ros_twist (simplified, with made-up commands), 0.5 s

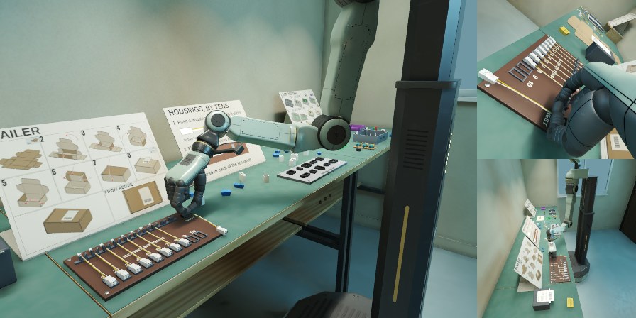R 357 415 801, 0 10 -100, 5 99 10, 0, tips 23 50 129, 27 63 131, 8 54 76, -13 52 68. Base. Camera -208 944 1157, 57 -78 -26, -81 -59 -2

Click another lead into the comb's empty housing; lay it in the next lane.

twist: {linear: {x: 0.018, y: -0.002, z: 0.001}, angular: {x: 0.00, y: 0.00, z: 0.03}}
gripper: {position: 0.000}
thumb: {thumb_x: 0.000, thumb_y: 0.000, thumb_z: 0.000}
index: {index_x: 0.000, index_y: 0.000, index_z: 0.000}
middle: {middle_x: 0.000, middle_y: 0.000, middle_z: 0.000}
ring: {ring_x: 0.000, ring_y: 0.000, ring_z: 0.000}
cmd_vel: {linear: {x: 0.000, y: 0.000}, angular: {z: 0.002}}
